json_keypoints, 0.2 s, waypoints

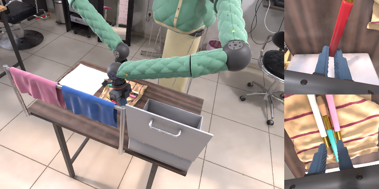R 605 -23 843, 0 1 -100, 97 25 1, 21. L 766 140 862, 1 26 -97, -100 3 0, 12. Camera 1330 587 1653, -62 -38 -69, -60 80 10
{"right": {"points": [604.6, -23.8, 963.1, 585.3, -28.2, 843.0, 625.0, -17.8, 843.2]}, "left": {"points": [765.5, 108.4, 977.5, 750.3, 140.0, 861.6, 782.3, 139.2, 861.6]}}

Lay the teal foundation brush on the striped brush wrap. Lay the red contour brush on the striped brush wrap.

{"right": {"points": [599.5, -38.4, 974.8, 583.3, -38.2, 854.1, 623.9, -32.7, 855.7]}, "left": {"points": [751.3, 105.5, 982.9, 736.4, 136.3, 867.0, 764.8, 136.7, 867.0]}}
